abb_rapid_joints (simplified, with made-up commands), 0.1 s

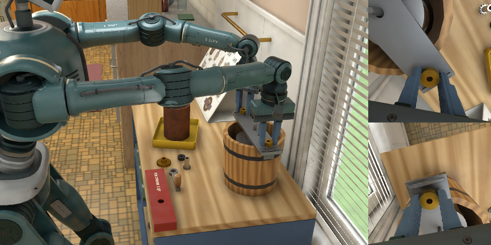R joints 92 0 -105 25 -75 86 -66, 642 -105 210, 0 0 -100, -100 0 0, 26. L joints 95 2 -114 31 -67 82 68, 636 103 210, 0 -1 -100, -67 75 -1, 26. Torso joints 411. Base. Camera 233 -1047 786, 16 87 -46, 98 -17 1
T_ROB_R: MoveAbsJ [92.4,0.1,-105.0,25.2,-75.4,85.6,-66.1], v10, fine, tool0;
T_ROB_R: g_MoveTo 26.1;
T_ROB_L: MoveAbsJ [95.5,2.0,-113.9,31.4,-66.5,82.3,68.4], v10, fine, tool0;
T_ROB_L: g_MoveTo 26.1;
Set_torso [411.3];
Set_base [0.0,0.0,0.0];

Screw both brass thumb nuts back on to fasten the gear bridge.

T_ROB_R: MoveAbsJ [92.6,0.5,-105.6,26.1,-75.0,85.4,-37.5], v40, fine, tool0;
T_ROB_R: g_MoveTo 0.5;
T_ROB_L: MoveAbsJ [94.9,2.5,-112.0,31.6,-68.4,82.7,40.5], v80, fine, tool0;
T_ROB_L: g_MoveTo 0.0;
Set_base [-0.1,0.0,0.0];
